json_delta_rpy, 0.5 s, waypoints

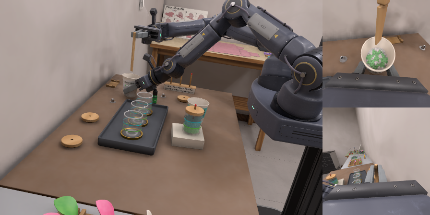R 670 -62 258, 32 95 0, 95 -32 0, 11. L 673 -55 30, 78 -21 -59, -26 -97 -1, 51. Base. Camera 420 1112 462, 9 -92 -39, -98 -14 12

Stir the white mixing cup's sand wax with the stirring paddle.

{"right": {"position": {"x": -0.3, "y": -0.8, "z": 0.3}, "grip": 0.00}, "left": {"position": {"x": -0.3, "y": 0.5, "z": -0.2}, "rotation": {"roll": -0.5, "pitch": 0.2, "yaw": 0.0}, "grip": 0.43}, "base": {"forward": -0.4, "left": -0.1, "turn_left": 0.0}}
